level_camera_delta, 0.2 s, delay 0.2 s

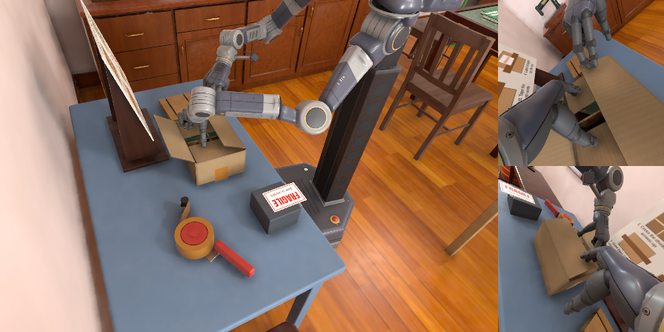R -69 683 965, -8 97 -25, -32 -26 -91, 96, tips 15 -12 123, 24 106 124, 6 106 125, -10 40 66, -21 39 60. L -128 705 819, -1 100 1, 43 1 -90, 96, tips 16 10 123, 24 -106 124, 6 -107 125, -10 -40 66, -21 -39 59. Base. Camera 825, 5 72 69, 100 -7 0

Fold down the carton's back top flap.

R491532496500501500500t500499500i500501500m498504500r500500500l500500500 L500506501499500498500t501498501i500500500m499496499r500500500l500500499 B500500500
